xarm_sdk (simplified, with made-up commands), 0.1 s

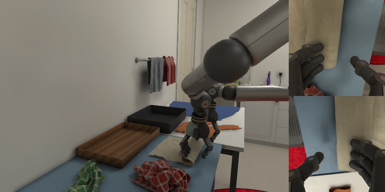R 431 -113 53, 7 14 -99, 100 0 7, 50, tips 0 -34 145, 23 33 147, 0 33 147, -23 31 146. L 438 70 53, 7 -14 -99, -100 0 -7, 48, tips 0 35 145, 23 -33 147, 0 -31 146, -23 -33 146. Camera 283 869 448, 43 -88 -19, -90 -44 0
right.set_servo_cartesian([430.9, -112.8, 53.1, 175.9, -7.9, 90.6])
right.set_gripper_position(335)
right.move_thumb(0.0, -34.5, 145.4)
right.move_index(23.0, 32.7, 146.8)
right.move_middle(0.0, 32.9, 146.8)
right.move_ring(-23.0, 30.6, 145.8)
left.set_servo_cartesian([438.4, 70.0, 53.2, -175.8, -7.9, -90.6])
left.set_gripper_position(325)
left.move_thumb(0.0, 34.7, 145.1)
left.move_index(23.0, -32.6, 147.1)
left.move_middle(0.0, -31.2, 146.0)
left.move_ring(-23.0, -32.8, 146.5)

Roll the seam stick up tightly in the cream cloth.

right.set_servo_cartesian([438.7, -113.2, 49.7, 176.0, -8.0, 90.6])
right.set_gripper_position(336)
right.move_thumb(0.0, -34.7, 145.3)
right.move_index(23.0, 33.0, 146.8)
right.move_middle(0.0, 32.6, 146.8)
right.move_ring(-23.0, 34.1, 147.1)
left.set_servo_cartesian([445.1, 69.7, 49.8, -175.9, -7.9, -90.5])
left.set_gripper_position(346)
left.move_thumb(0.0, 35.0, 145.1)
left.move_index(23.0, -32.8, 147.0)
left.move_middle(0.0, -34.4, 147.1)
left.move_ring(-23.0, -33.0, 146.4)
